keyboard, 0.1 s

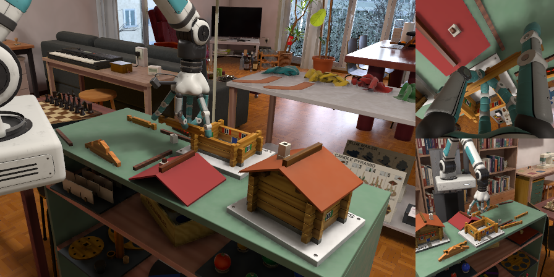R -46 357 949, -4 100 -5, 57 6 82, 10, tips 0 -13 146, 99 -32 140, 7 11 145, -7 10 146, -89 -29 145. Base. Camera 470, 1 39 92, 100 -3 0

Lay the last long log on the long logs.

> d21 r3 s5 e1 x10 thumb 0 2 -1
